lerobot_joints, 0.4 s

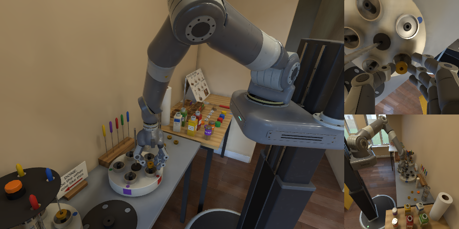R joints -41 64 -45 122 76 46 80, 476 -3 122, 0 0 -100, -95 -32 0, 25, tips 0 -26 177, 30 31 178, 0 23 178, -30 31 178. Torso joints 933. Base. Camera 369 643 677, 3 -90 -44, -100 -6 5
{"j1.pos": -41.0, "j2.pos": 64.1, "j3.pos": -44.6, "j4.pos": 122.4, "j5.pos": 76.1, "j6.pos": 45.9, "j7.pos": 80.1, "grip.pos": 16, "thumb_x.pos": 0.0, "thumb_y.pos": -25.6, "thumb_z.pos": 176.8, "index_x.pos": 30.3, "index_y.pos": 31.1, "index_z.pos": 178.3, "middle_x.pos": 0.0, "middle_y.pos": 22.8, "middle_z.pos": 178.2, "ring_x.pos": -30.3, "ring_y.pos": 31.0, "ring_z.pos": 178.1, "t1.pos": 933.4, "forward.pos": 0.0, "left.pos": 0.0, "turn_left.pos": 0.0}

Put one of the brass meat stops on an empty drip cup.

{"j1.pos": -40.4, "j2.pos": 64.7, "j3.pos": -43.9, "j4.pos": 122.3, "j5.pos": 77.7, "j6.pos": 45.6, "j7.pos": 78.6, "grip.pos": 7, "thumb_x.pos": 0.0, "thumb_y.pos": -19.8, "thumb_z.pos": 175.2, "index_x.pos": 30.3, "index_y.pos": 31.1, "index_z.pos": 178.2, "middle_x.pos": 0.0, "middle_y.pos": 14.1, "middle_z.pos": 175.3, "ring_x.pos": -30.3, "ring_y.pos": 31.3, "ring_z.pos": 178.1, "t1.pos": 933.3, "forward.pos": 0.0, "left.pos": 0.0, "turn_left.pos": 0.0}
